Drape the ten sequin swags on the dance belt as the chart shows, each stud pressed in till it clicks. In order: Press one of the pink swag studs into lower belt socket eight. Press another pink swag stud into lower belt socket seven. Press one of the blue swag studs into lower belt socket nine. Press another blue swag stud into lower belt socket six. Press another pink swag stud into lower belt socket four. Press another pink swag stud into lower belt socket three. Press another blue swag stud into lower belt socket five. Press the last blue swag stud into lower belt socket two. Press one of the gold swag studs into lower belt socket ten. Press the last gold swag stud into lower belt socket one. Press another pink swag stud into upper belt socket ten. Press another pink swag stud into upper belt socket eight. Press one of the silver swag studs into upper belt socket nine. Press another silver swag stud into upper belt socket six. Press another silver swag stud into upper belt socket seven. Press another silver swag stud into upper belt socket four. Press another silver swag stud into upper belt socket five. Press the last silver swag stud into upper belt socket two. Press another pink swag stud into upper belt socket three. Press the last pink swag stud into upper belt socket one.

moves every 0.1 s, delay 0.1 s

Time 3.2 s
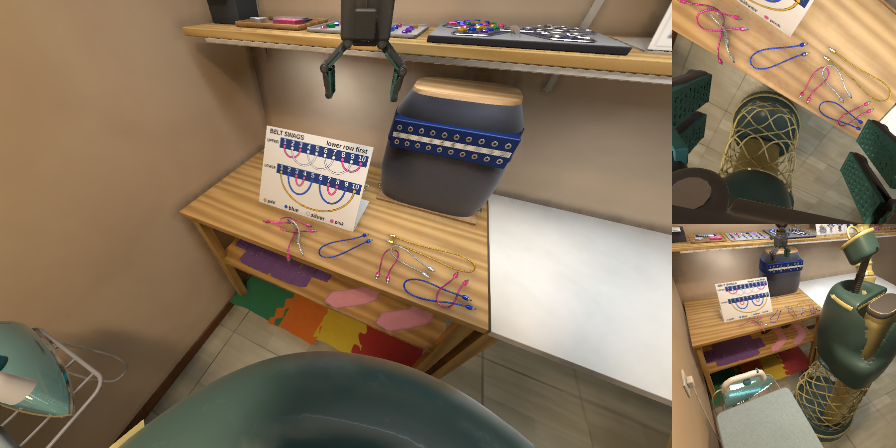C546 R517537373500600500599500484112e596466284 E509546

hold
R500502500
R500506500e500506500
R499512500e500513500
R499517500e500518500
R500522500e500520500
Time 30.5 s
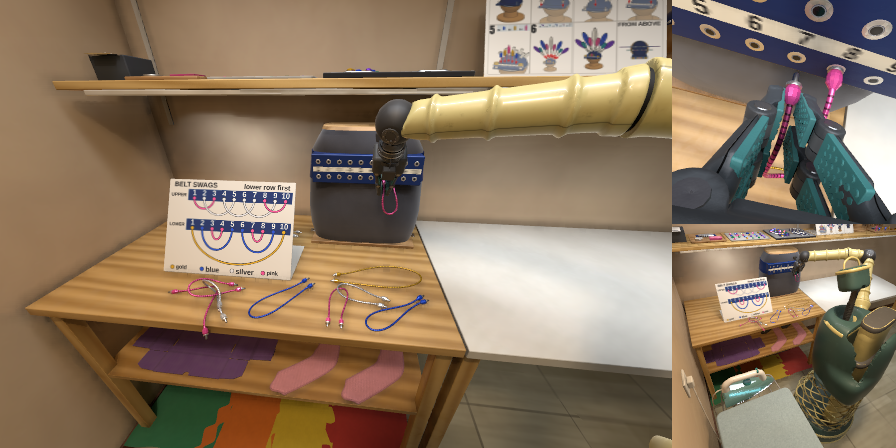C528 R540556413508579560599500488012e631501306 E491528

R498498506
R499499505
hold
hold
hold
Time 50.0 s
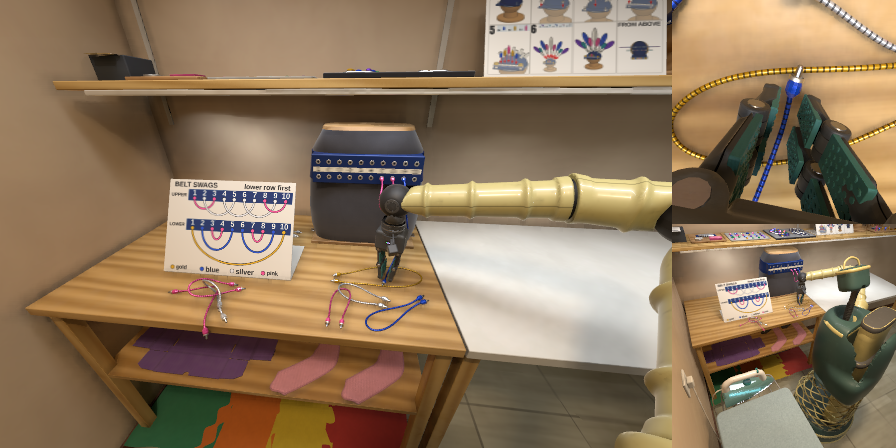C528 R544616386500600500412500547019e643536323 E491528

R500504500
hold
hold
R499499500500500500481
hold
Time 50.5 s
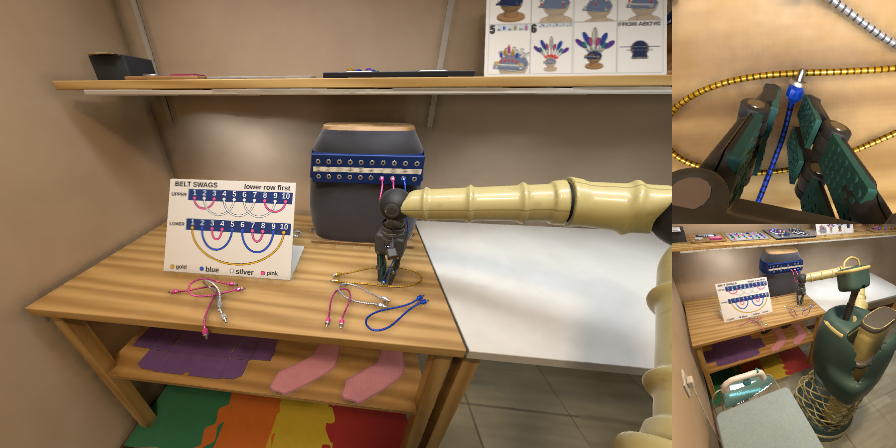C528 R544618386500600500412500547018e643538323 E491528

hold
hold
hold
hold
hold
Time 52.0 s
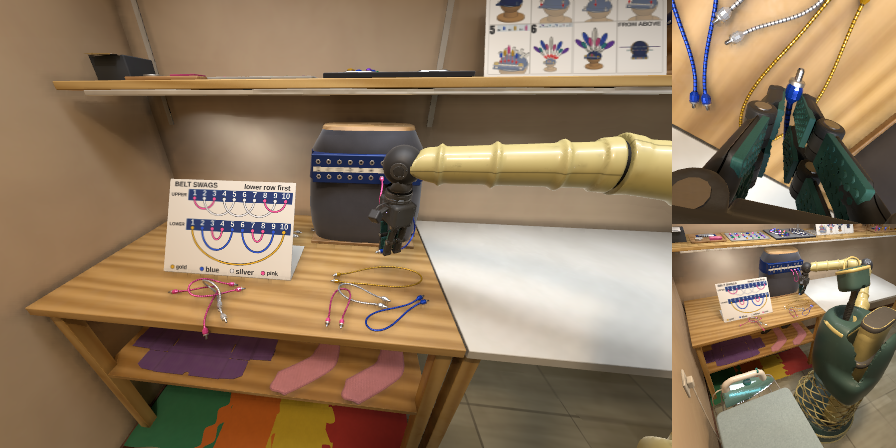C528 R541587381501599513476488596011e644523313 E491528

R491475505507542506500e490478492
R490475504507543507500e489477492
R489476504508542509500e489478492
R488476504508542510500e488478491
R489476504507542511500e487477491
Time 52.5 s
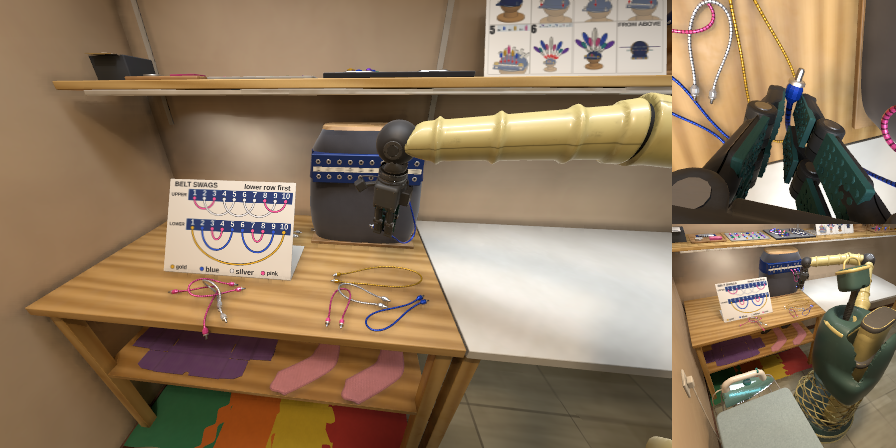C528 R536574384502597525556478580011e638510309 E491528

R489475506507542512500e486478491
R489475511508541513500e484478492
R491477519508540513500e482480495
R494480533507535512500e480485503
R497485545506528511500e479491510
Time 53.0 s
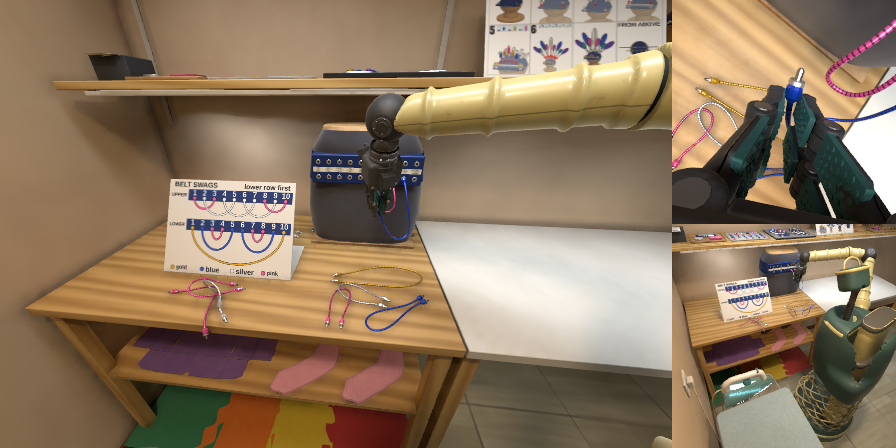C528 R531561391503593536599491514011e630498305 E491528

R500492545504518507500e483497513
R502496537503509504500e487502514
R502498528e491503511
R502499521e494503509
R501500511
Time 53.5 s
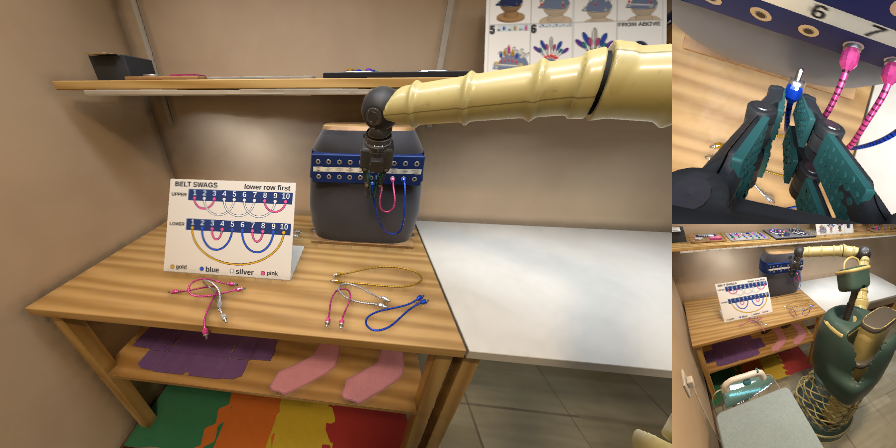C528 R532557411504592539599500490011e621497311 E491528

R500500503
hold
hold
hold
R498499504499502500507
R497498509499503500500
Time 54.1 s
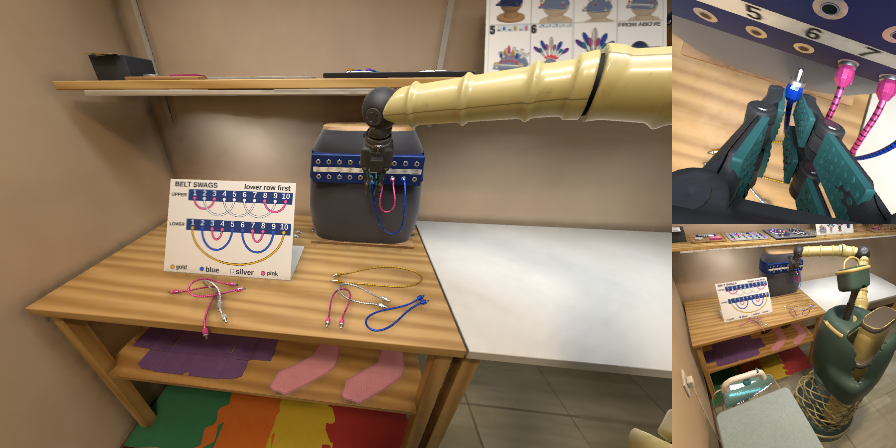C528 R532557413504592540600500490011e621497312 E491528

R497499509
R500499506500501499500
R501498503
hold
hold
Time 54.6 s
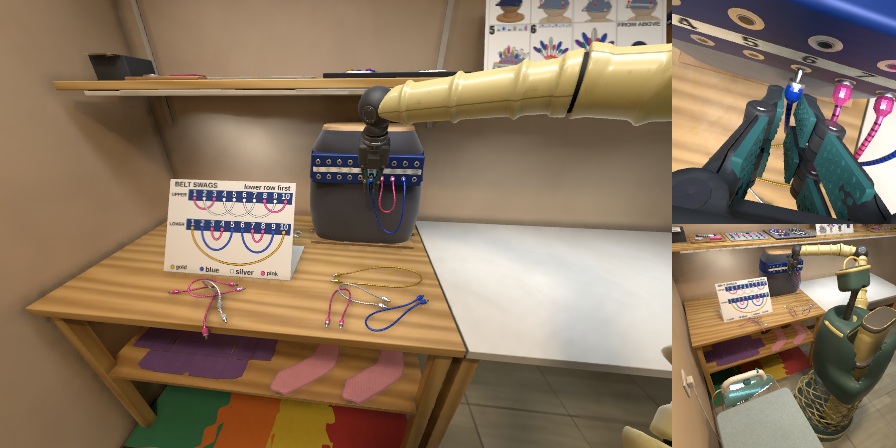C528 R531557417505592538599500487012e617496315 E491528

hold
hold
hold
R500499501
R500498502
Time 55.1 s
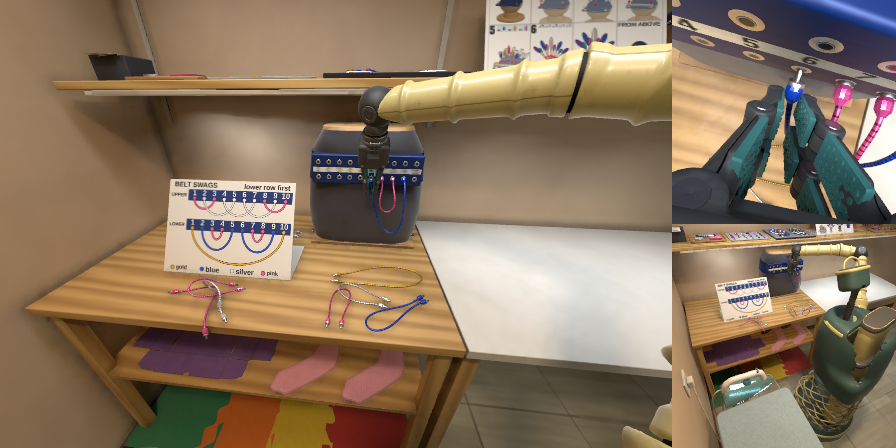C528 R531557417505592538599500487012e617496314 E491528

R500496502
R500494501
R499492500
R499492500
R500495501
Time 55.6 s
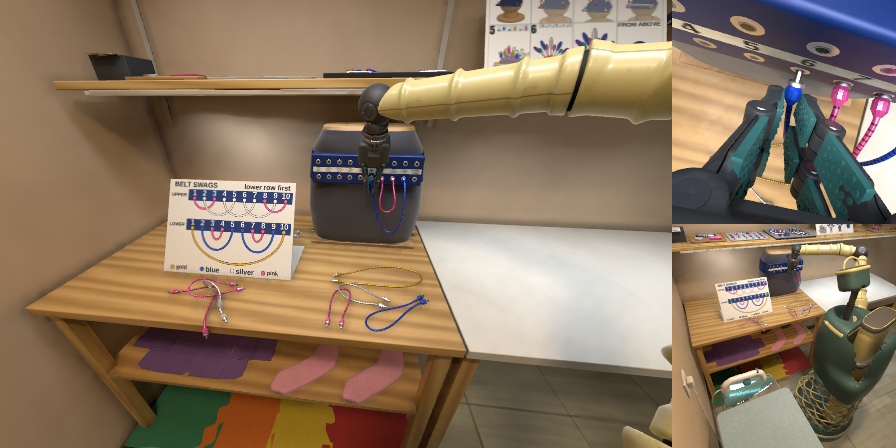C528 R531555417505592538599499487012e616496314 E491528

hold
R500499501501500500490
hold
hold
hold
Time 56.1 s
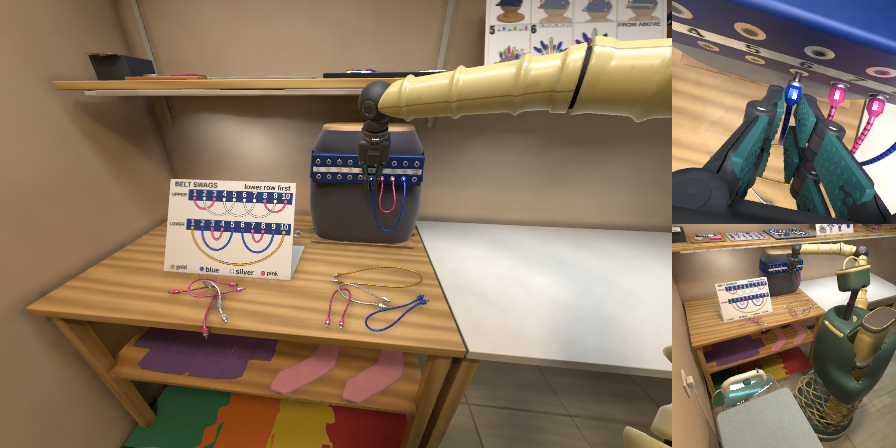C528 R531554417505592538599499487012e616495314 E491528

hold
hold
hold
hold
R500499502
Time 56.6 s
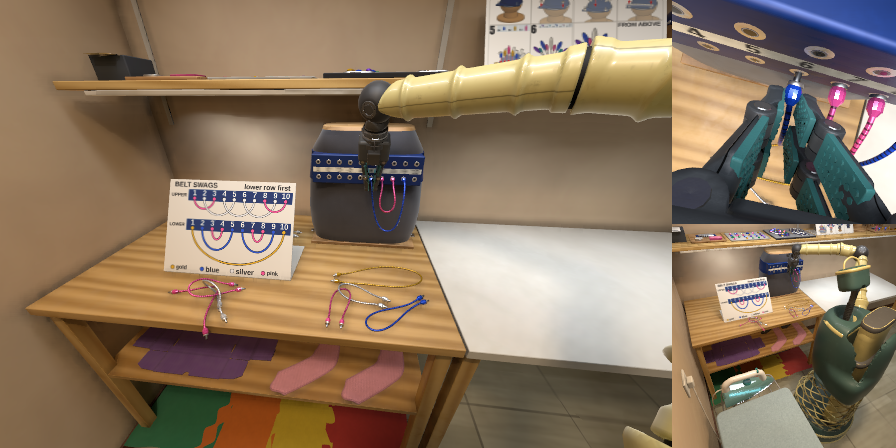C528 R531554417505592538599499487012e616495314 E491528

R500499504
R500500505e501504503
R501500506
R501500507
R501500507
